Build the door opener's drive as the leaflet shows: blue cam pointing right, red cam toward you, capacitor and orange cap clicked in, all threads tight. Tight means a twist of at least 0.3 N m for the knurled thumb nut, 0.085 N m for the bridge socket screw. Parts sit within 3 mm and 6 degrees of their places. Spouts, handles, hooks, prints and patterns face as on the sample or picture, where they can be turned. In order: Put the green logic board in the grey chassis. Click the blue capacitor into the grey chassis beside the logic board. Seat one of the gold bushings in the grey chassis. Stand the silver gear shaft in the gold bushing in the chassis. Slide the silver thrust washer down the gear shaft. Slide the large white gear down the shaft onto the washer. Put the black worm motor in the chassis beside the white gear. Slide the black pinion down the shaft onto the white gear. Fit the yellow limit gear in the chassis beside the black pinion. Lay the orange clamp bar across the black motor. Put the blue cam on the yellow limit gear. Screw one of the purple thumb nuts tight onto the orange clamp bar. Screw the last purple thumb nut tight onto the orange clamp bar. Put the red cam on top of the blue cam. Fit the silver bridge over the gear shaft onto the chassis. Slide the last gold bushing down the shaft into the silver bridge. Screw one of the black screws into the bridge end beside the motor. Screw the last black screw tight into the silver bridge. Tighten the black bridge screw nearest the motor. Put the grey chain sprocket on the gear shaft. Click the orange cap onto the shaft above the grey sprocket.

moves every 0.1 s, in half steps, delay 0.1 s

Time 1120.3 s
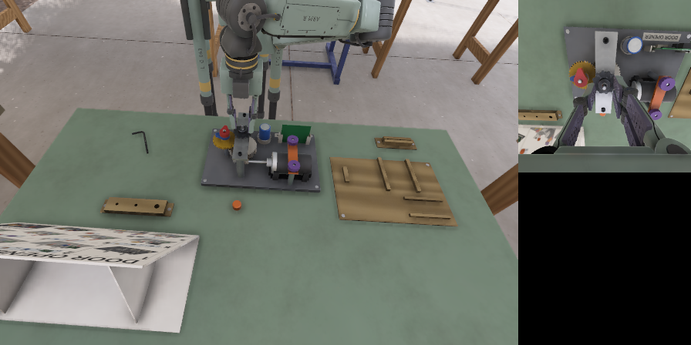C553 R495605366499600498600501501029e569566413

R498476415501484498500
R495514396502482501500e464488444
R494542387500480500500
R496552393498480499500
R497564408498482499500
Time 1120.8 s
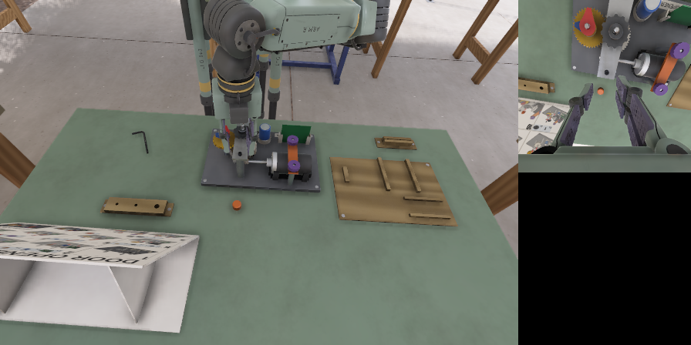C553 R493607341500600500599500517038e560564399

R498578421500484500500
R498584445498484499500
R499582465498486499500
R500566485498490499500
R500550496
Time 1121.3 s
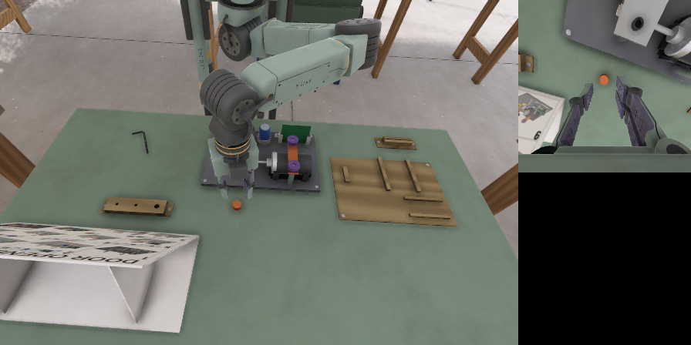C553 R492627328500600501596500529038e557572391

R500526500
hold
hold
hold
R499518502499498502500
R497536501
